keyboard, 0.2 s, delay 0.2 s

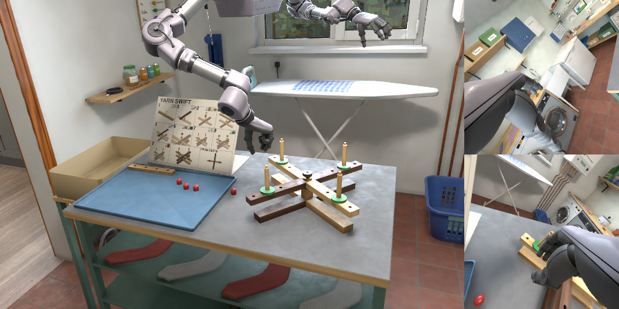R 53 515 1185, -2 100 4, 84 -1 55, 30, tips 15 25 124, 22 70 125, 5 70 125, -11 40 66, -27 37 59. L 597 255 1677, 37 91 -21, -42 36 83, 96, tips 15 12 123, 26 -105 124, 5 -106 125, -16 -106 122, -40 -102 103. Base. Camera 691, -3 41 91, 100 7 0

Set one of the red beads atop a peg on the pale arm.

R> a31 f35 w1 q6 z2
